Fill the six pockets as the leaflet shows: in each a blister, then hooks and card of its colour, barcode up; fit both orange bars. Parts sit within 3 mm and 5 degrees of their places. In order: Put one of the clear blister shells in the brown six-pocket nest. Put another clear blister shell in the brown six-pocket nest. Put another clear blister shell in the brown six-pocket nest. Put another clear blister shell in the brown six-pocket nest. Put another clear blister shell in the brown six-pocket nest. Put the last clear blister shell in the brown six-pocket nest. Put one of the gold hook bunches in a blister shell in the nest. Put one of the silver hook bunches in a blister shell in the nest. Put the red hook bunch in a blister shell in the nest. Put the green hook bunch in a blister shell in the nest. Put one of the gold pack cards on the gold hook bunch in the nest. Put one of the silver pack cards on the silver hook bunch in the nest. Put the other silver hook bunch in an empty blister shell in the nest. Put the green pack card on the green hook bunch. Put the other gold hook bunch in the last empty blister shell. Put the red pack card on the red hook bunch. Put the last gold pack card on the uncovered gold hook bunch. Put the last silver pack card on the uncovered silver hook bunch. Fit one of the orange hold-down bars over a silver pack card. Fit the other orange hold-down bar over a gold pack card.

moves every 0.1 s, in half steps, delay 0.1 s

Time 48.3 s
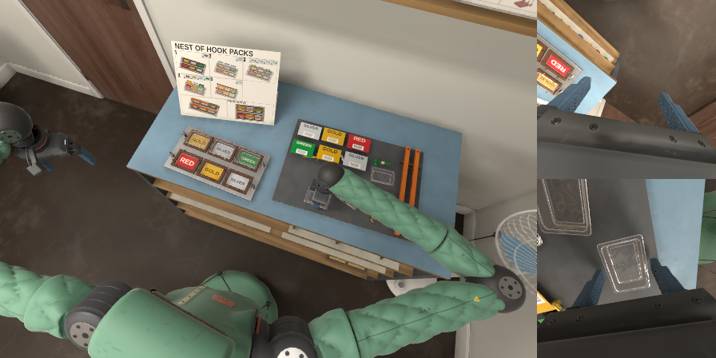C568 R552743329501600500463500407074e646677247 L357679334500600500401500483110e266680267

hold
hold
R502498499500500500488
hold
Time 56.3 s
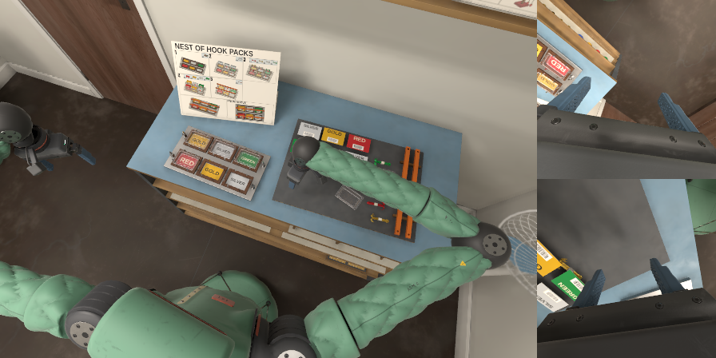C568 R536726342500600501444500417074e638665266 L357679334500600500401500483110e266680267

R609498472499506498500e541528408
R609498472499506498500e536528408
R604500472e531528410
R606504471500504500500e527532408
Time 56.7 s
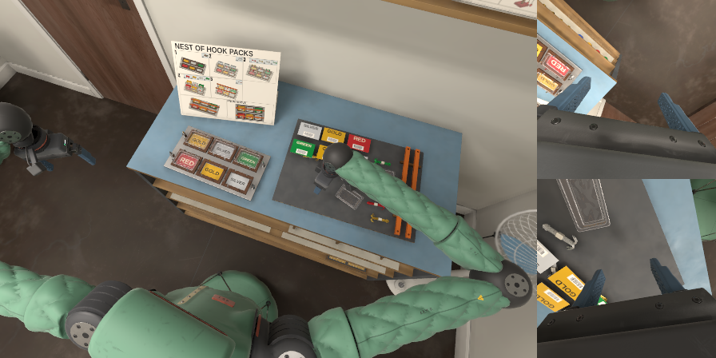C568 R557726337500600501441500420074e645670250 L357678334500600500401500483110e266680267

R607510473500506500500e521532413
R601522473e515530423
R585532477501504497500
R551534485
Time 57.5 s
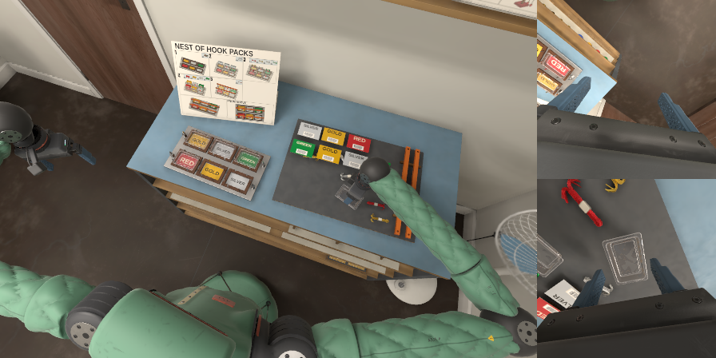C568 R584735331500600501438500422074e651680224 L357678334500600500401500483110e266680268

R499498498
hold
hold
R499498498
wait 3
R499506498
R497516499
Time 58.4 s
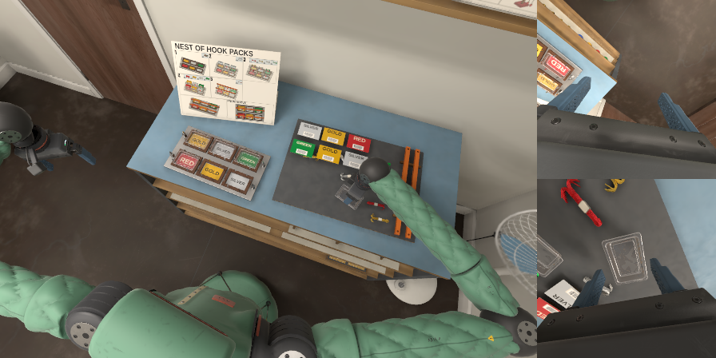C568 R583735331500600501437501422074e651680224 L357678334500600500401500483110e266680268

R497524499
R499526498
R501522497
R501518497
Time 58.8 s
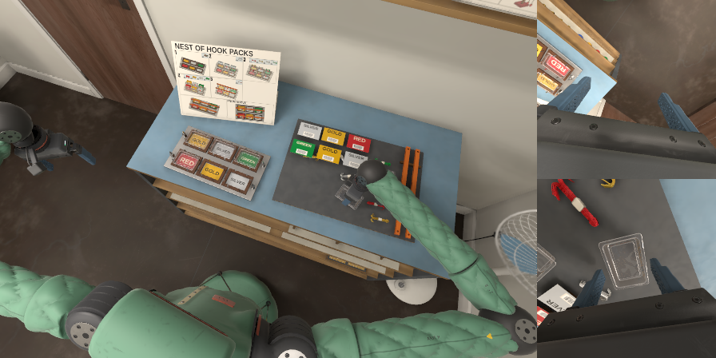C568 R583740331500600501437501422074e651681224 L357678334500600500401500483110e266680268

R499512498498500501500
R499506498
hold
hold
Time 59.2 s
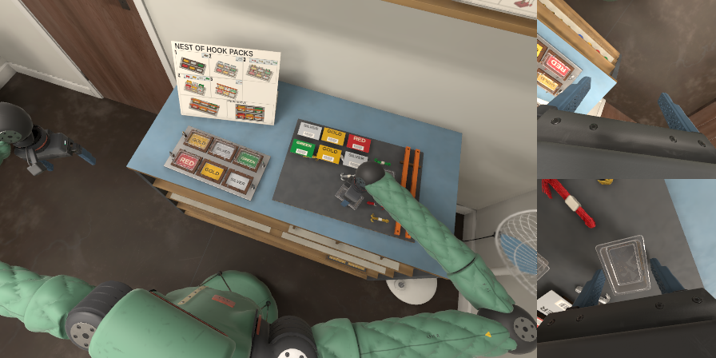C568 R583743331500600500437500422074e651682225 L357678334500600500401500483110e266680268

R500498500502500499488
hold
hold
R501496497
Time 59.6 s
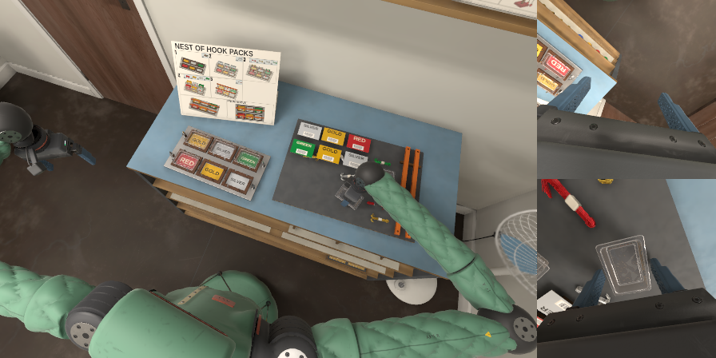C568 R583744331500600500437500422068e651682225 L357678334500600500401500483110e266680268

hold
hold
R499498498
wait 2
R501482497
R497464499
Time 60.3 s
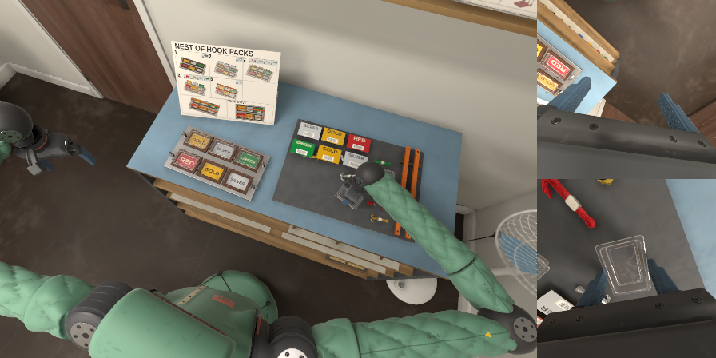C568 R583743331500600500437500422065e651682224 L357678334500600500401500483110e266680268

R483438502500498500500
R461422506e493468539
R430432513499496498500e489460566
R406452518500494500500e482462588
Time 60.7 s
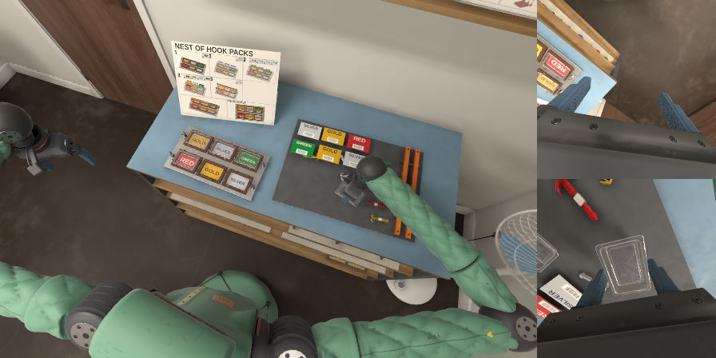C568 R579732332500600500438500421065e650679227 L357678334500600500401500483110e266680268

R395478522498494501500e478468599
R388488523498494501500e473466606
R388496523500492500500e466468609
R391498519501492502500e461472605
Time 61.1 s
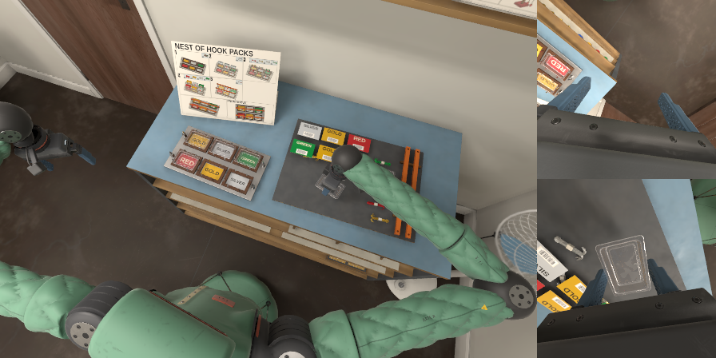C568 R557726336501600500442500419065e646671247 L357678334500600500401500483110e266680268

R391498519501494502500e457474605
R387498521501494502500e449476611
R390498522500492500500e443478609
R392498521500492500500e438482608
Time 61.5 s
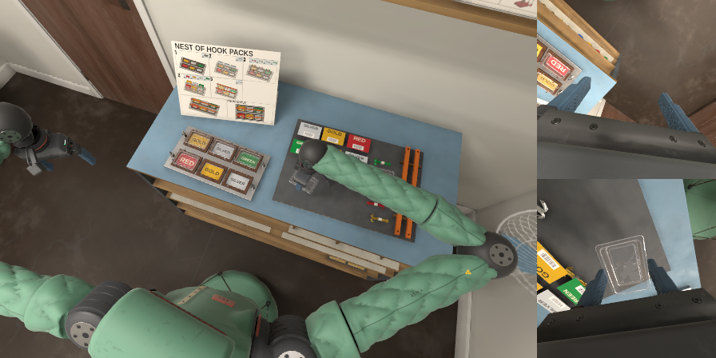C568 R533726341501600500446500416065e636664269 L357678334500600500401500483110e266680267

R388496523501492502500e429482608
R392496521501494502500e427482600
R390498522501494502500e420484599
R390498522501492502500e417490596
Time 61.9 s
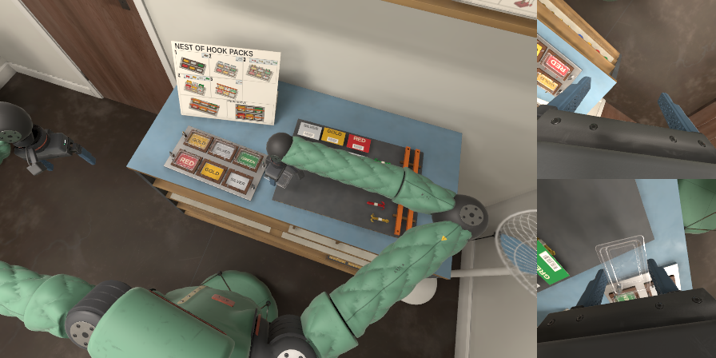C568 R509726346501600500451500413065e622659291 L357679334500600500401500483110e266680268

R392498521501492502500e414492591
R389498520501494502500e408492587
R390496522500494500500e403492583
R392496521500492500500e400496578
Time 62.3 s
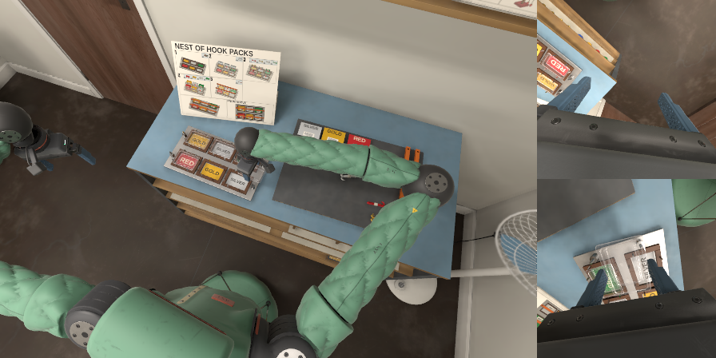C568 R485726351501600500455500411065e603656310 L357679334500600500401500483110e266680268

R392498521501492502500e404502571
R394502520501494502500e401506566
R396508521501494502500e401510561
R404514519e408514553
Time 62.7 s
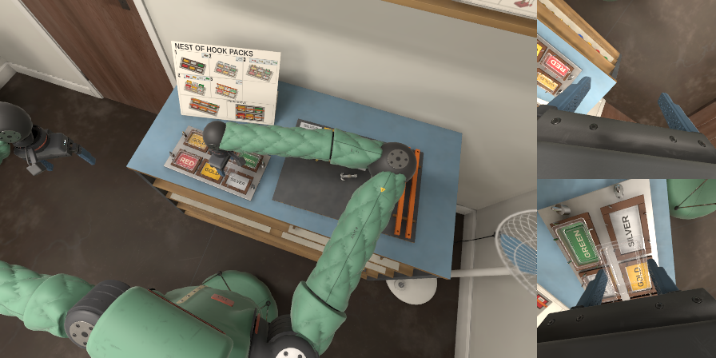C568 R462726356501600499460500408065e582654324 L357679334500600500401500483110e267680268

R437516512
R464518505
R488510499
hold
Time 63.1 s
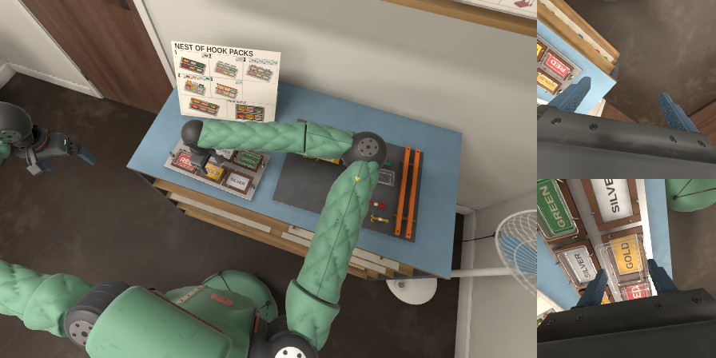C568 R446731359501600499461499408065e568657332 L357679334500600500401500483110e267679268

R502498499
hold
R501498497500498500500
R501504497
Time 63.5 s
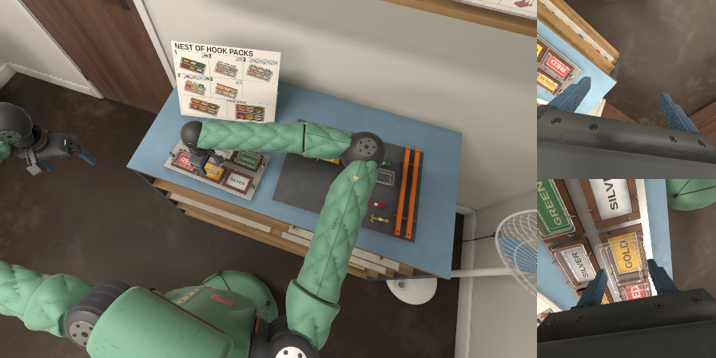C568 R446731359500600499461500408065e568657332 L357678334500600500401500483110e267680268

R502514499
R502526499
R503532496502500499500
R503532496
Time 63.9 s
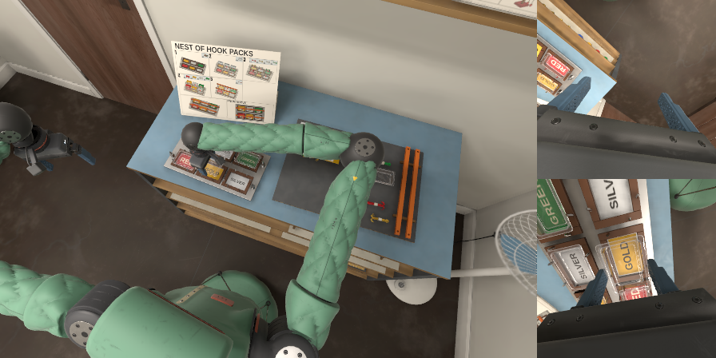C568 R446735359500600499462500407065e568660333 L357678334500600500401500483110e267680268

R501528497e495516507
R501522497501500502500e492514506
R501514497
R502508499
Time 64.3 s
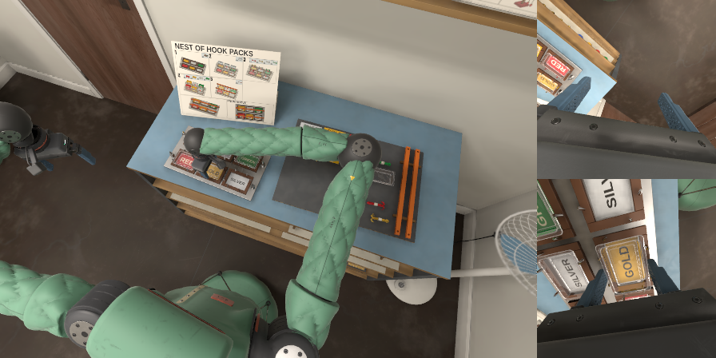C568 R446741359500600500462500407065e567662333 L357678334500600500401500483110e267680268

R502504499500500500509
hold
R501498497
hold
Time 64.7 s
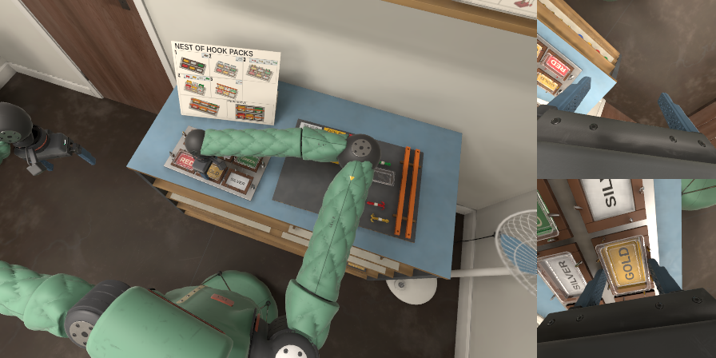C568 R446743359500600500462500407074e567663334 L357679334500600500401500483110e267680268

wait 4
R503496496
hold
hold
hold
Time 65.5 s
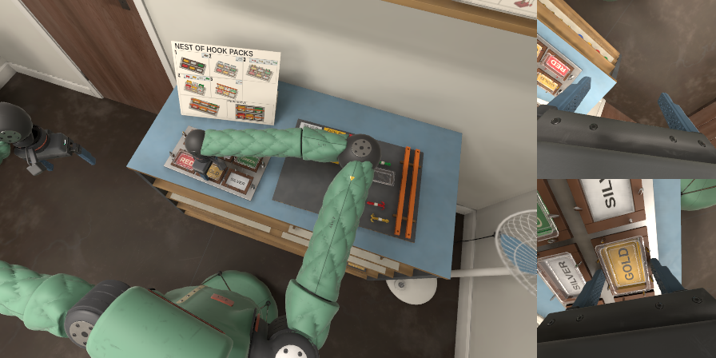C568 R446742359500600500462500407074e567663334 L357678334500600500401500483110e267680268

R501482497
R505464497
R521440498
R543424496e535468476
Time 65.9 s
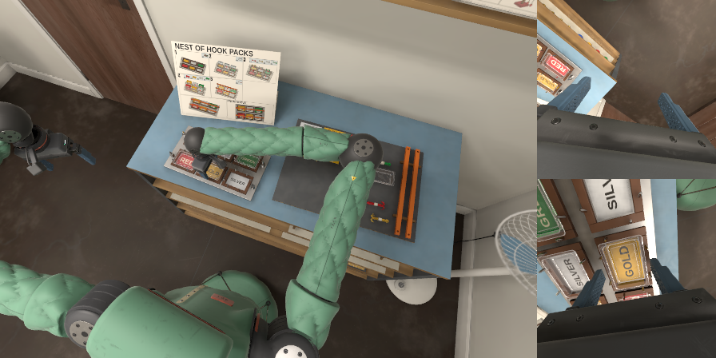C568 R447738358500600500462500407074e568661333 L357679334500600500401500483110e267680268

R573434494e560472463
R597456493500498500500e578486454
R611478493
R614490494500498500500
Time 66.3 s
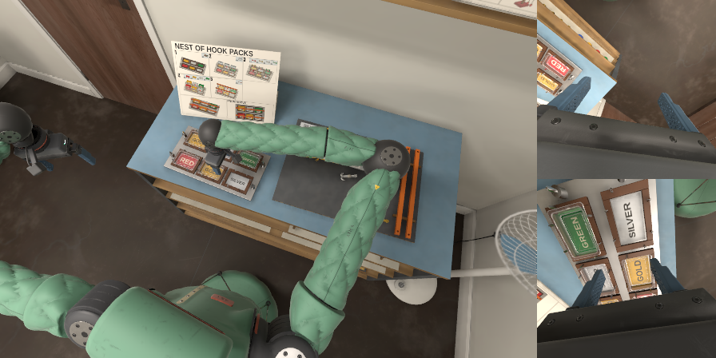C568 R463726358500600501463501407074e582655325 L357678334500600500401500483110e267680268

R615496493500496500500e589518441
R615498493e583514438
R615498493499498498500e579514435
R614498491499498498500e576518432
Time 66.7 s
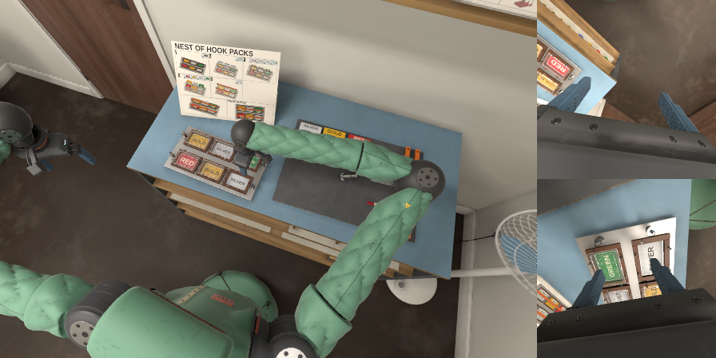C568 R488726357500600501465500406074e602657311 L357678334500600500401500483110e266680268

R615498493e574518429
R615496493500498500500e568520427
R613496492e562522428
R611498493500498500500e559518425
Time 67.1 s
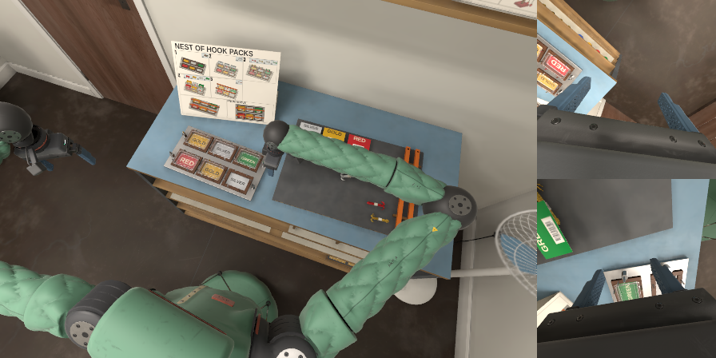C568 R515726356500600500466500406074e623662290 L357678334500600500401500483110e266680268

R615498493499496498500
R615498493
R613498492502498499500
R615498493502498499500e541520426
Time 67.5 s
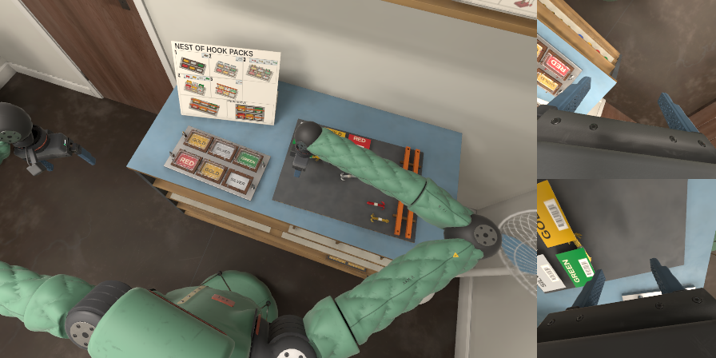C568 R536726355500600500468500405074e632665277 L357678334500600500401500483110e266680267

R615498493e535516428
R615498493500498500500e532520430
R613498492e527522435
R615498493500498500500e524518436
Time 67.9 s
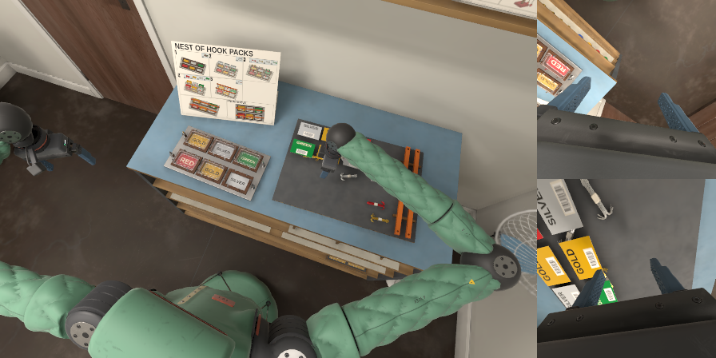C568 R564726354500600501470500405074e643670255 L357678334500600500401500483110e266680267

R615496493499496498500e520518443
R613498492e518518446
R614498494e515516450
R614500494502498499500e512518453
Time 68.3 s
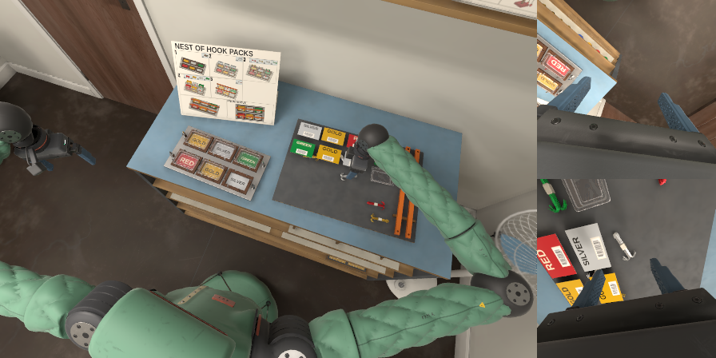C568 R585726354500600500472500404074e646673245 L357678334500600500401500483110e266680267

R613502492e510512457
R610510491500498500500
R603520495499498498500
R589532495
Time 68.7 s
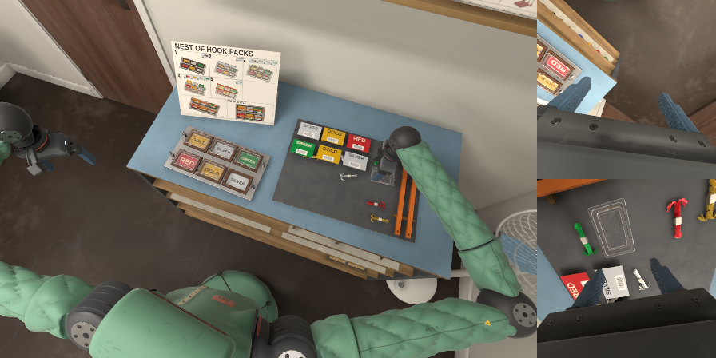C568 R609728353499600500473500404074e649677234 L357678334500600500401500483110e266680268

R559536497
R528530497502500499500
R507516496
R499502498
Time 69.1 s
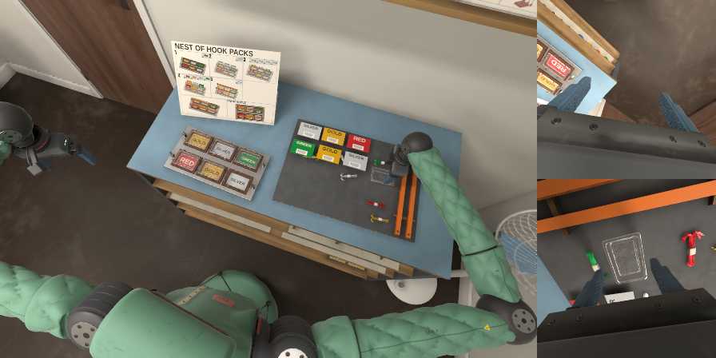C568 R620735352500600500474500404074e650680230 L357678334500600500401500483110e266680268

hold
hold
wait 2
R497496499
hold
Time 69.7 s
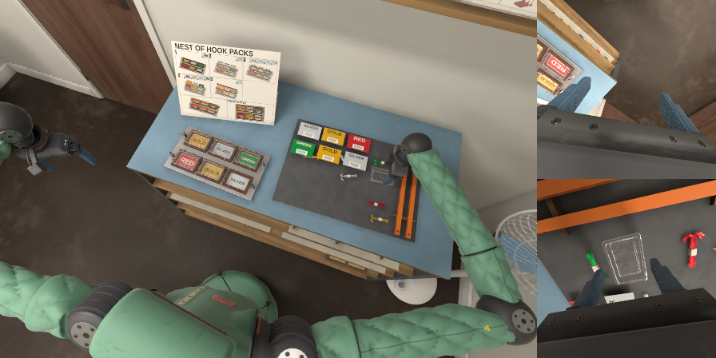C568 R620735352500600501474501404074e650680229 L357678334500600500401500483110e266680268

R497496499
hold
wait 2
R499506498
R499516498500498500500
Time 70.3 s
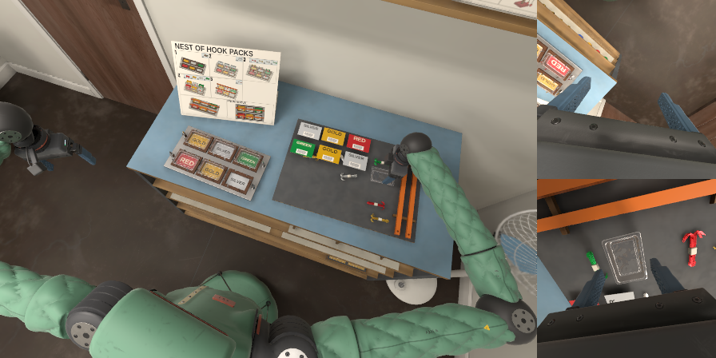C568 R620735353500600501474501404074e650680230 L357678334500600500401500483110e266680268

R499522498
R499526498
R499524498
R499518498
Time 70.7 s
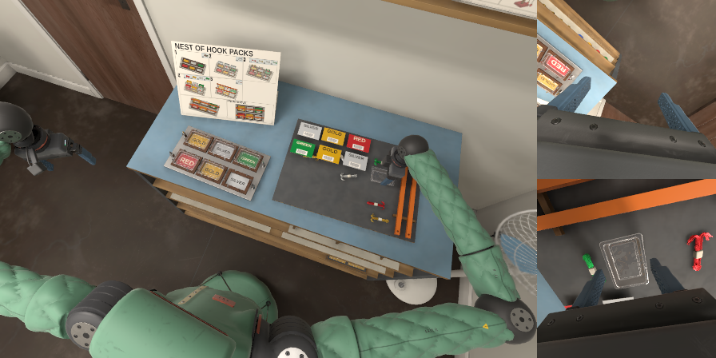C568 R620741353500600500475500403074e650682230 L357678334500600500401500483110e266680268

R499510498500500500500e498492510
R499506498e498492510
Re498496510
hold
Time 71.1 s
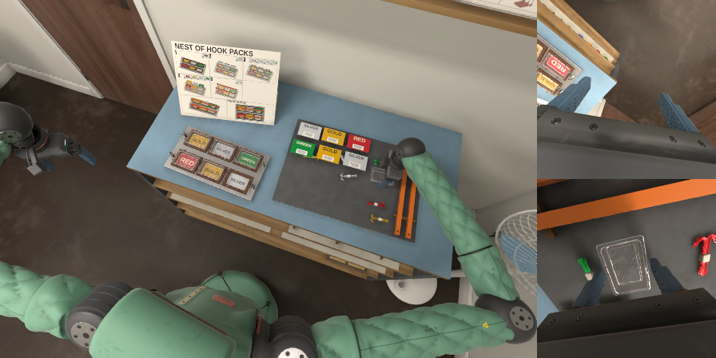C568 R620743353500600500475500403074e650681230 L357678334500600500401500483110e266680268

hold
R499496498500500500488
hold
hold
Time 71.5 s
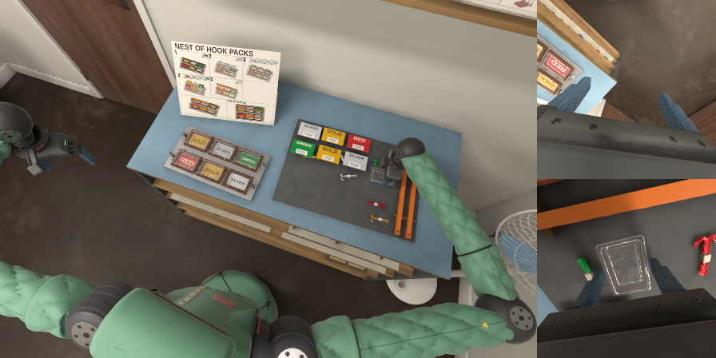C568 R620743353500600500475500403065e650681230 L357678334500600500401500483110e266680268

hold
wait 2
R501482497
R497464499
R484440499
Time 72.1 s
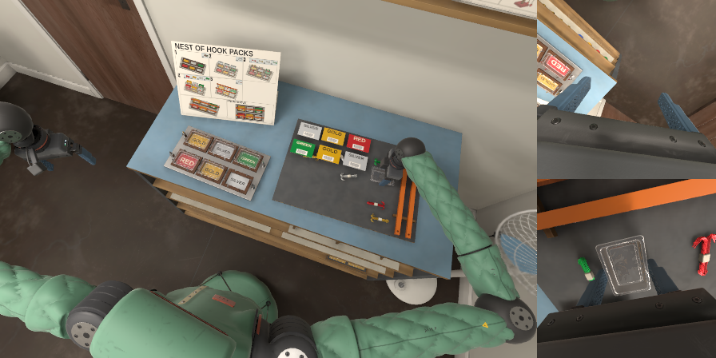C568 R620742353500600500475500403065e650681230 L357678334500600500401500483110e266680268

R465424498
R436432497500502500500
R408450495
R393474496498502501500e491480545
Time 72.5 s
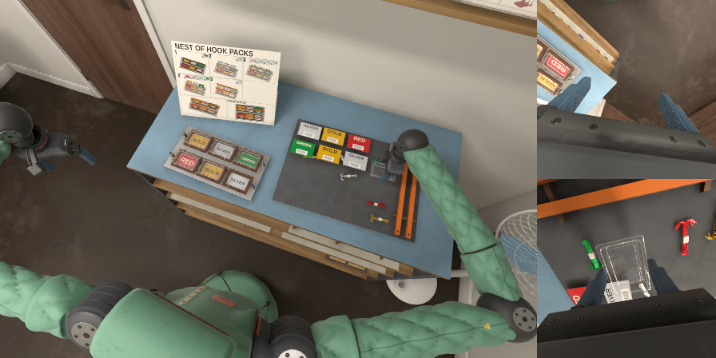C568 R610728352500600500474501404065e649678233 L357678334500600500401500483110e266680268

R388488496498504501500e490480550
R390496495e487482554
R390498495500502500500e486486556
R390496495501504502500e483484560
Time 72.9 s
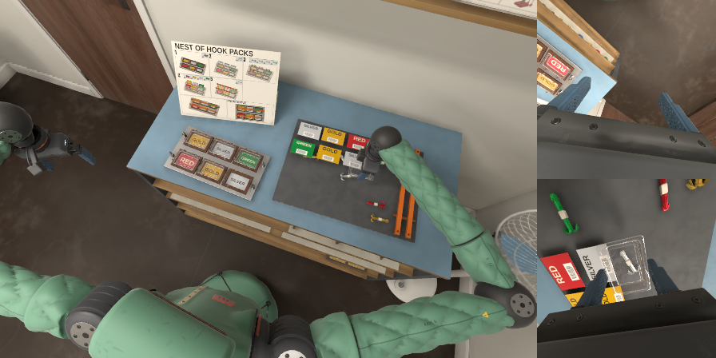C568 R589726352501600500472500404065e648674240 L357679334500600500401500483110e266680268

R390496495e481482564
R387498494501502502500e477484570
R391498497500504500500e475484574
R388498496e469484581
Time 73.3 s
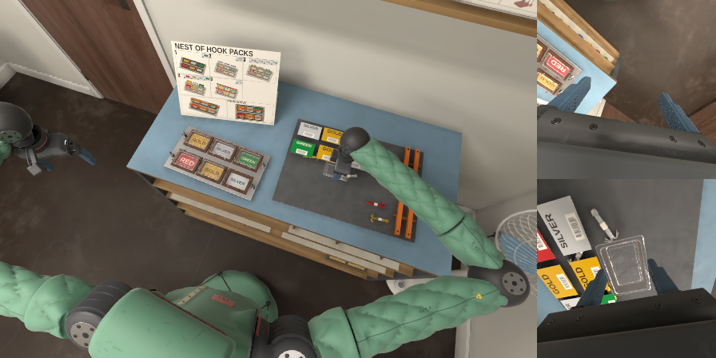C568 R562726351500600500469500405065e642670256 L357678334500600500401500483110e266680267

R390498495e466482580
R392498494501502502500e462480580
R392498494501504502500e457480583
R389496494499504503500e450484588
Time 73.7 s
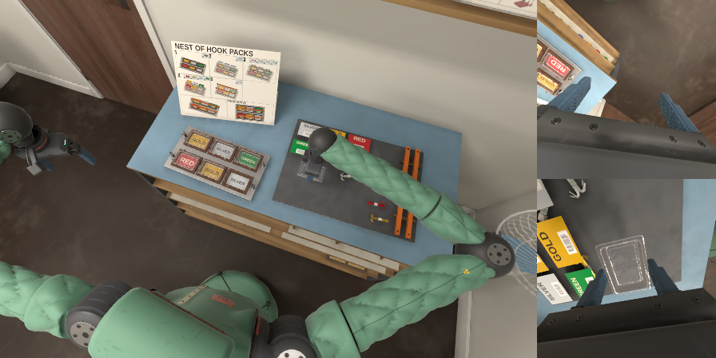C568 R538726350501600500467500406065e635665272 L357679334500600500401500483110e266680267

R390498495e446482588
R388498496501502502500
R390498495500504500500
R392498494500504500500e432482586
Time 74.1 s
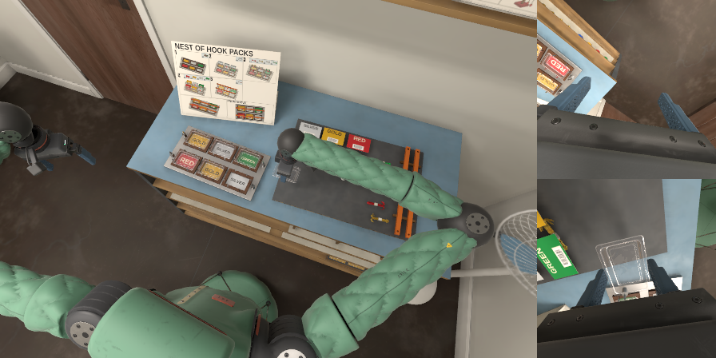C568 R517726349500600500466500406065e626662286 L357679334500600500401500483110e266680267

R392498494e426482585
R392498494501502502500e423486582
R392502494501504502500e420494581
R397508496e417496576
